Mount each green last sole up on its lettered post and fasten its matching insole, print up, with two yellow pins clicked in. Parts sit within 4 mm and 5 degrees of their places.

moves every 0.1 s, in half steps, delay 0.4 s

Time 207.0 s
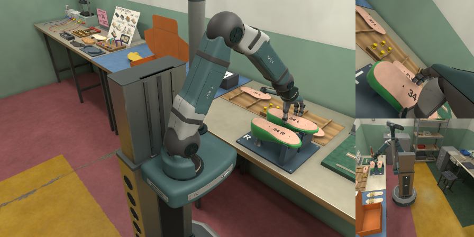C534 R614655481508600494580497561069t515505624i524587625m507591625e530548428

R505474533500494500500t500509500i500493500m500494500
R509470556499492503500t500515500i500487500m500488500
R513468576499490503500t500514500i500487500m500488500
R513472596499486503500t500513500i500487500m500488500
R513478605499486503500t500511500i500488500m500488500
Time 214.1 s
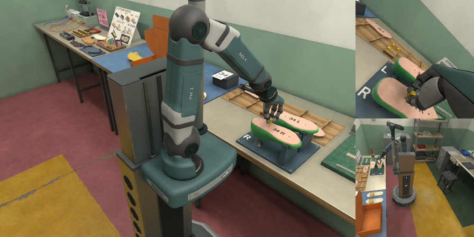C534 R588647468500600500585500552005t515535624i524554626m506556625e506540414

R498514501
R500512500
R499510498500500500500
Rt499506498m500496498
hold
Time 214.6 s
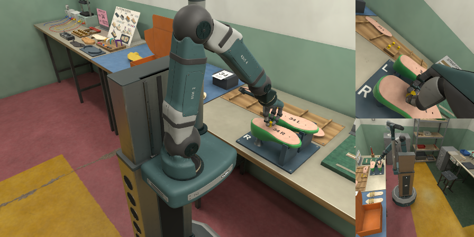C534 R588651468500600500586500552005t515535624i524554626m506556625e508541415

R498502501t500507498
R498498501
R498496501
R498494501
Rt499504499
Rt499505499
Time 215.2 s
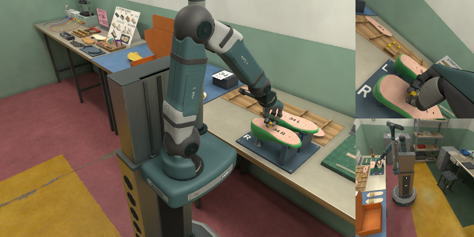C534 R588652468500600500586500552004t515535624i523553625m506555625e509541416

R500496500i500498499
Rt500507498
Rt500505498m500496498
Rt500502499i499500500m500499499
R500498500t500499500i500502500m500501500
Rt500496500i500504500m500503500
R500496500t500495500i500505500m500505500
R498492501t500490500i500512500m500511500
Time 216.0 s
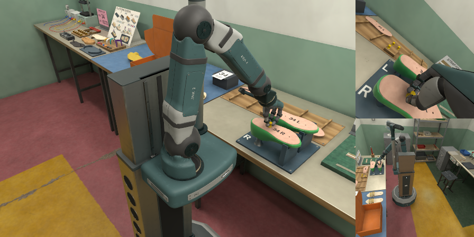C534 R588651468500600500586500552004t515535624i524553625m506556625e508541415

R496486506500498500500t500495500m500509500
R494480519499494498500m500505500
R492476533499490498500
R493476554499486498500
R496480573499482498500
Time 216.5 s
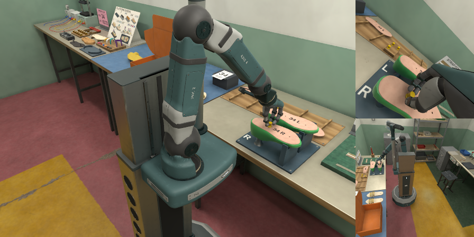C534 R588650468500600500586500552016t515529624i524560625m506562625e508540415

R502490590502482499500
R508502603502482499500
R520516610502484499500
R528526613500486500500
R534532610500488500500
